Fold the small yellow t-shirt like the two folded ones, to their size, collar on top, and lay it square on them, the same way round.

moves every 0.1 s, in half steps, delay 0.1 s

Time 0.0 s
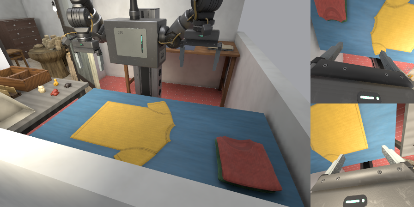C533 R421567430500600500406500535110e393466484 L538553390500600500406500535110e572476443

hold
R500496500 L500496500
R500486500e500486500 L500486500e500486500
R500472500e500472500 L500472500e500472500
R500458500e500458500 L500458502e500458500
R499448502e499452504 L500446502e499452502
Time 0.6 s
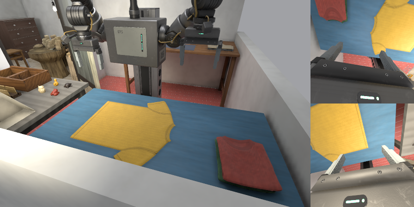C533 R421564430500600500406500535110e393464484 L538550390500600500406500535110e572473443

R499442502e499448506 L500442502e497448503
R500446500e501450504 L498446500e497450503
R500450500e500452500 L498452500e498452500
R500454500e500454498 L500452498e500452500
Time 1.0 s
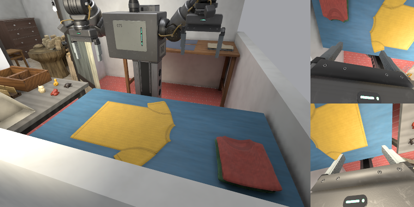C533 R421554430500600500406500535110e393455485 L538540390500600500406500535110e571464444

R500454500e500452498 L500452500e500452500
R500454500e500452500 L500452500e500452500
R500454500e500454500 L500454502e500454500
R500454500e500454500 L500456500e500456500
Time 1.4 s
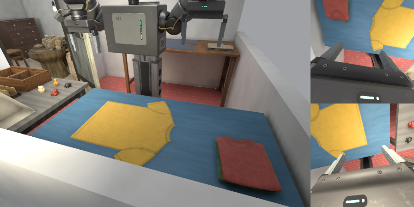C533 R421545430500600500406500535110e393446485 L538531390500600500406500535110e571455444

R500454500e500454500 L500454500e500454500
R500454500e500454500 L500456500e501454498
R498454500e500452500 L500452500e500454500
R498456500e500454498 L500456500e501454498
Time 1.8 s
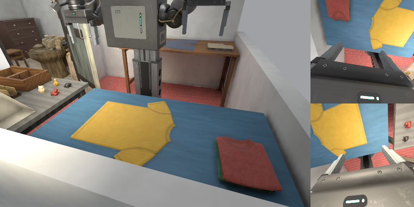C533 R421537430500600500406500535110e393437485 L538522390500600500406500535110e571446444

R500464500e499456494 L498464500e505458497
R500478500e498470492 L498478500e505472495
L500492500
hold
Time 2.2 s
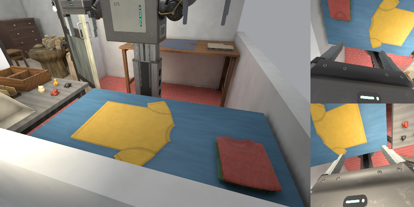C533 R421529430500600500406500535110e393429484 L538515390500600500406500535110e572438443

hold
hold
hold
L500498502
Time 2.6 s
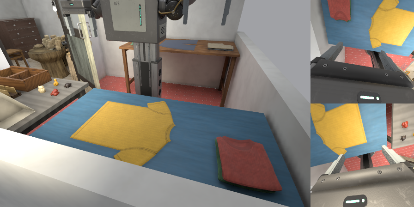C533 R421530430500600500406500535110e393429484 L538515390500600500406500535110e572439443

L506500501
L519504502498498500500
L533506502498496500500
L547510505496494501500e531508519
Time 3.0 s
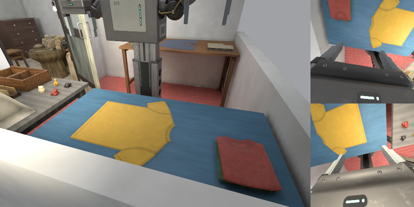C533 R421530430500600500406500535110e393429484 L539515390500600500406500534110e573439444

L559516506496492501500e537510526
L570524510497492503500e548518529
L579532514497490503500e555528532
L585542518497490503500e562534536
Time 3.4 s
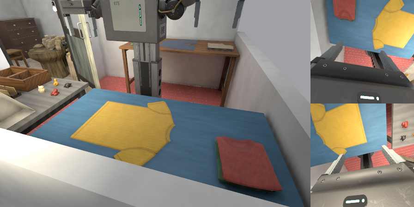C533 R421530430500600500406500535110e393429484 L550518391499600498405500530110e580441448

L588554524497490505500e567542539
L588566530499492506500e571552538
L581580538501494506500e573564538
L570594543502496508500e573574536
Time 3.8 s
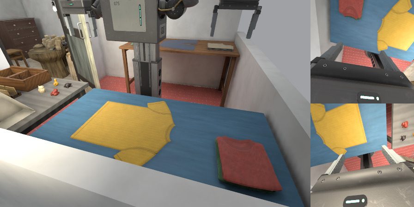C533 R421530430500600500406500535110e393429484 L566528395496600496403497524110e593449455

L555608546504498509500e570584532
L535620551505502511500
L515630552507506513500
L490636552507512513500e549612509
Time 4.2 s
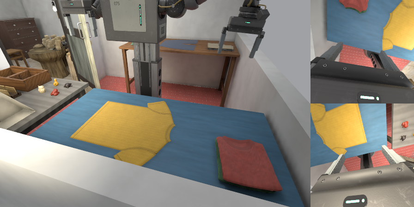C533 R421530430500600500406500535110e393429484 L577548404489599498403490522110e607465461

L467638551507518513500e538618497
L441638552506524515500e528626487
L419632549506530515500e517622475
L400620547506534515500e500618459
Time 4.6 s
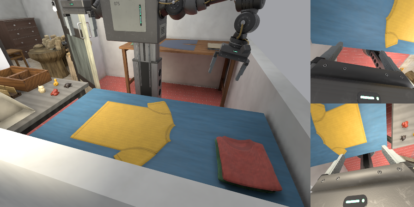C533 R421530430500600500406500535110e393429484 L573574413480598504407480532110e614487462

L388610546503540514500
L379596544501544512500e475606438
L375582545498550511500e463594431
L376566541494552510500e448578420
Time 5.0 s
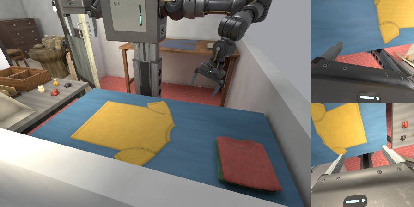C533 R421529430500600500406500535110e393429484 L553596422473596513421471553110e613509453

L384554541492556508500e441562418
L393542541491556504500e434548415
L406530537490556502500e430534416
L420522534487556499500e424520416
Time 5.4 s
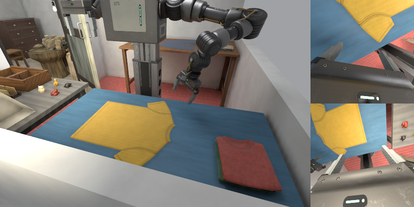C533 R421530430500600500406500535110e393429484 L530607430474595518446470579110e602522437

L437516528485556497500e423504420
L452510522483554496500e422492426
L467506516484550494500e426484434
R500500502 L478504512484546494500e428476441
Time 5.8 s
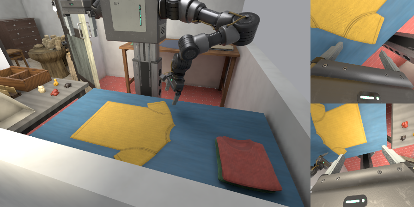C533 R421530430500600500406500535110e393429484 L517611435481597517478479595110e587524422

L488500503484544492500e431470447
L497498497484540492500e438466456
L502494493485536489500e439466459
L506494492485530491500e449464467
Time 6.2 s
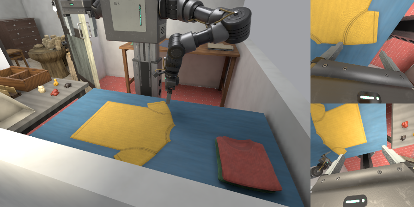C533 R421530430500600500406500535110e393429484 L514611436490599510507490599110e574519412

L508492490487526491500e454468472
L510492491490522492500e464472480
L508492492492518494500e471476484
L508494492493512496500e477480491
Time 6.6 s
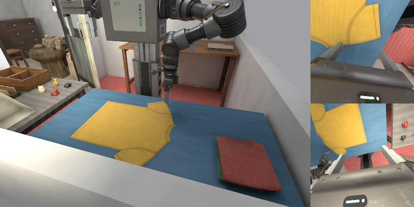C533 R421530430500600500406500535110e393429484 L516610434497600503524497597110e565513407

L505496495495508497500
hold
hold
L500500500
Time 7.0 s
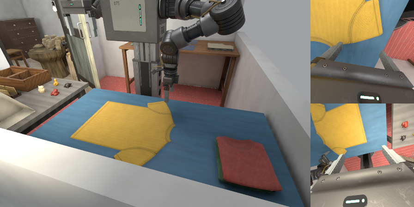C533 R421530430500600500406500535110e393429484 L517609433500600500530500595110e562510405

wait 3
R500502500500502500500
R500506500500508500500
R500514498500516500500
R498522499500522500500
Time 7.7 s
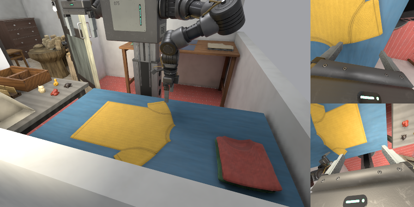C533 R421530430500600500407500538110e393429483 L517609433500600500530500595110e563510405

R497532497500530500500 L500500500
R498540499500538500500
R500546498502546500500
R500550498502552500500
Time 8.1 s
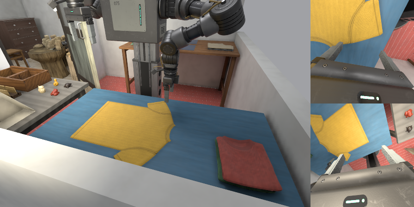C533 R420537429500600500417500556110e391432480 L517609433500600500530500595110e563510405

R498556499500556500500
R499564502500562502500
R497568505500568502500
R500574508500574502500
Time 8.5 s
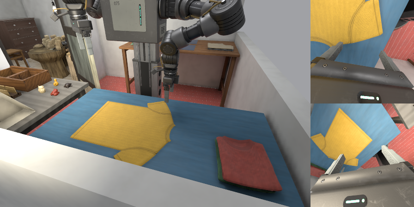C533 R420548429500600501444499583110e389439473 L517609433500600500530500595110e563510405

R498576511500578502500e476560454
R501578512500580502500e476566454
R501578514500582502500e477570456
R503580520499584502500e480570460
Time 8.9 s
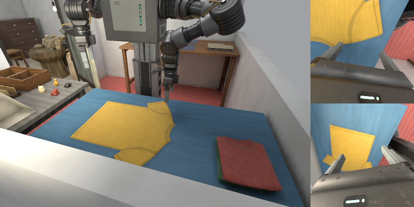C533 R420562431499600502492498600110e385450464 L517609433500600500530500595110e563510405

R504578524499584502500e482572461
R504578526499584502500e483574463
R507576527499584502500e485578465
R505574530499584502500e484582469
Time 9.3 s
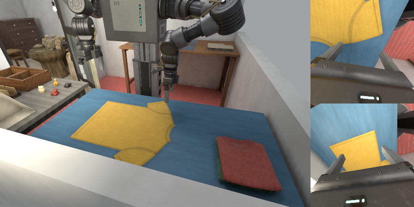C533 R421577435499600502546499589110e381463456 L517609433500600500530500595110e563510405

R508570531499582502500e485580473
R508566531499580502500e492574477
R510562533499576502500e491576480
R510558533498572500500e490576484
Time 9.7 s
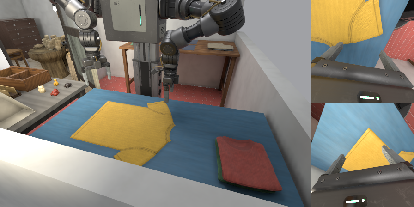C533 R422591441498600502585500553110e379478451 L517609433500600500530500595110e563510405

R512554532498568500500e488570486
R510550531496564501500e493564489
R511544528498558500500e498560492
R511538528498552499500e495552495
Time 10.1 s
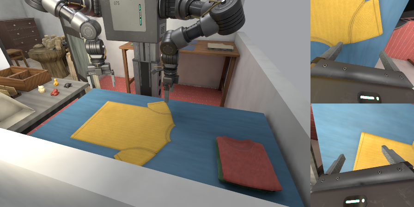C533 R424601447499600501599501512110e377492448 L517609433500600500530500595110e563510405

R510532524498546499500e493548498
R508526523498542499500e498542499
R507524519498534500500e501540498
R506516515500528500500
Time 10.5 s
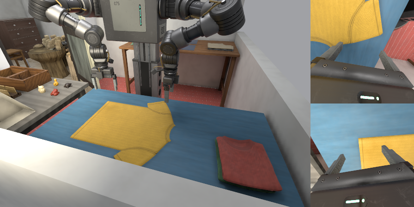C533 R426607452500600500598500482110e377502448 L517609433500600500530500595110e563510405

R505514511500520500500
R503508505500514498500
R503504503
hold
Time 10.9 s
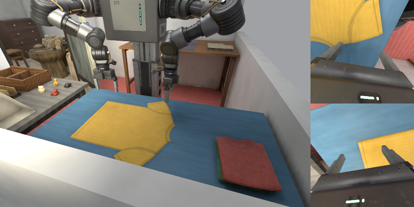C533 R427609453500600500595500470110e377506448 L517609433500600500530500595110e563510405

hold
hold
R500514500500500500488 L495514505500500500488e496522499
R500530500500500500475 L490530511500500500475e490544500
R498540500 L484540518e479554497
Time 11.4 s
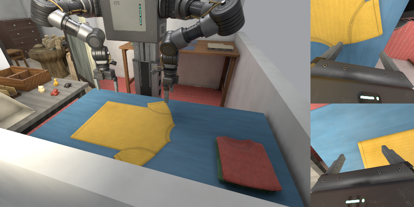C533 R427611454500600500595500470110e376507448 L516611434500600500530500595105e562511405

R500536498500500500463 L480536519500500500475e468544495
R500536500 L475534525
R500534500500500500478 L474532527500500500488
R500532502 L472532529
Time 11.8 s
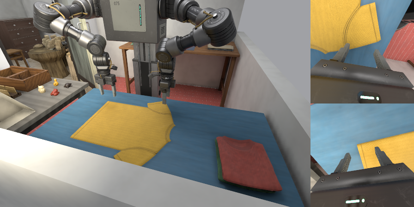C533 R427618453500600500595500469066e377513448 L512618438500600500530500595066e557520404

R500528500498500500488 L472530527500500500487
R500528500 L474528527
R500526500500500500487 L475526525500500500488
R500524500 L478524526
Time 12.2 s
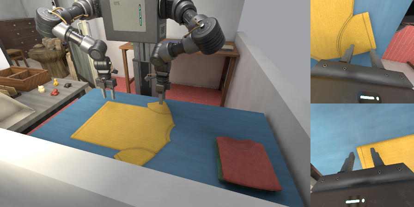C533 R427623453500600500595500470041e377518448 L507623443500600500530500595041e548527403

R500522502500500500497 L479522522500500500497
R500520500 L482520519
R500518500 L485518514
R500516500 L490516511
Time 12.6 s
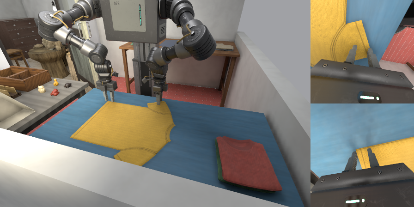C533 R427628453500600500595500470031e378522449 L503628447500600500530500595032e540533403

R500514500 L493514506
hold
L500504502
hold
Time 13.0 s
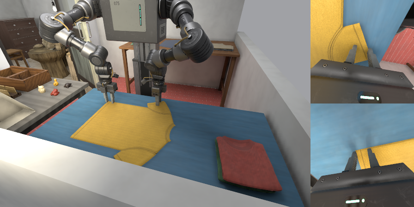C533 R427630453500600500595500469031e378524449 L502630448500600500530500595032e538536404

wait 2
R500506500 L500504500
R500508500 L500508500
R500510500 L500510500
hold
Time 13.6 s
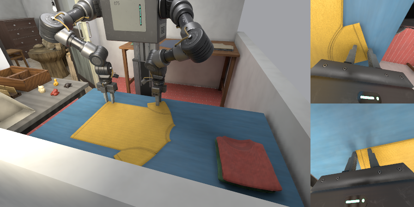C533 R427630453500600500595500470032e378524449 L502630448500600500530500595032e539536404

L500510500
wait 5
R502508500502500500496 L500506498500500500496
R504504499502500500492 L499504496500500500492
R506504499 L499504494
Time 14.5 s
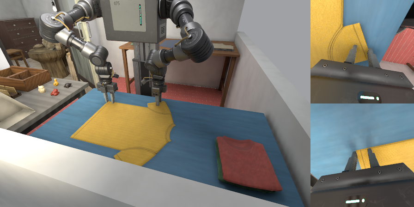C533 R427630453500600500595500470031e378524449 L502630448500600500531500595032e539536404

R508504498500500498490 L499504494500500500496
R506504499 L499504494
R506504499500500500495 L499504494500500500495
R506504499 L498504492
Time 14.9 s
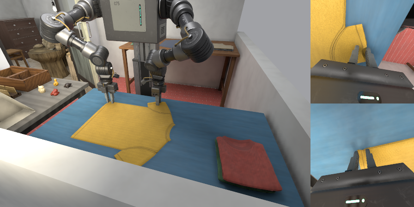C533 R428630453500600500595500470021e379524449 L502630447500600500531500595020e539535404

R506504499500500500495 L498504492500500500496
R508504498 L498504492
R506504499501500498496 L498504492498500500496
R508504498 L500504492
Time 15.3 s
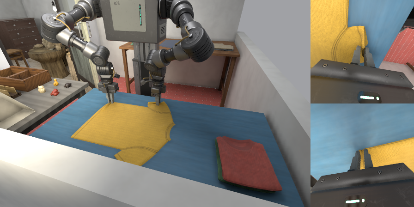C533 R429630453500600499595500470012e380524448 L502630446500600501531499595012e539535404

R506504499502500500495 L500504492500500500495
R508504498500500500500 L500504492
hold
L499504496
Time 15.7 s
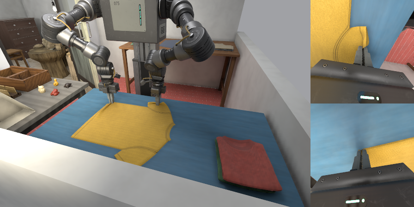C533 R430630452500600500595500470003e381524448 L501630445500600500531500595003e540535404

hold
hold
hold
hold
R501494496504500499500 L498484490502500500500
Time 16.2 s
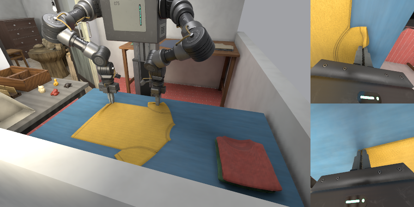C533 R430630452500600500595500470003e381524448 L501630445500600500531500595003e540535403

R501484494507500496500 L496466483504500499500
R497476488509500496500 L494452475506500499500
R495474487511500495500 L491452473508500498500
R494474485512500497500 L490452469507500496500e503442487
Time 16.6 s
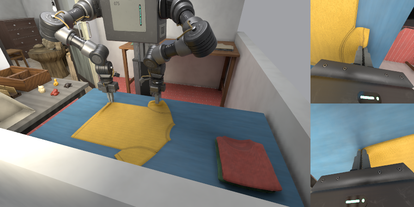C533 R430627451502600504595500470003e380522448 L500624442501600503531497595003e540529402

R496474484512500497500 L489452464507500496500e503442489
R495476481510500498500 L488454458507500496500e504444491
R492476477510500498500 L485456454508500498500e509446494
R492478477509500496500 L484458450508500498500e509450496
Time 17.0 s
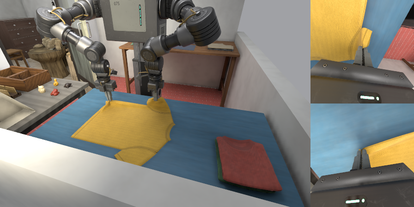C533 R429622448503599511595500469003e378518448 L498615435503600508531491595003e541519400

R492478475509500496500 L483458447508500498500
R492480475509500496500 L483462447507500496500
R491482473510500498500 L482466443505500497500
R491484473510500498500 L479470441506500499500
